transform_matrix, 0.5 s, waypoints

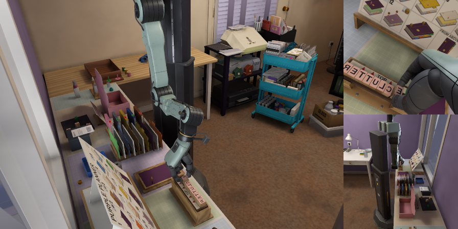R 456 316 110, -9 26 -96, 74 -63 -24, 8, tips 19 38 148, 21 76 150, 8 54 76, -14 51 67. Base. Camera 1169 617 888, -77 -37 -52, -42 91 -4
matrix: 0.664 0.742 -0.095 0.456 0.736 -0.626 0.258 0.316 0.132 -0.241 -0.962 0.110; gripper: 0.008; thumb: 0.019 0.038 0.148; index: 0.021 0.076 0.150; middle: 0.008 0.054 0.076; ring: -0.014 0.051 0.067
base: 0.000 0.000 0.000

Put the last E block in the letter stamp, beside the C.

matrix: 0.665 0.739 -0.104 0.457 0.736 -0.626 0.259 0.314 0.126 -0.249 -0.960 0.105; gripper: 0.000; thumb: 0.021 0.053 0.144; index: 0.024 0.061 0.146; middle: 0.008 0.055 0.076
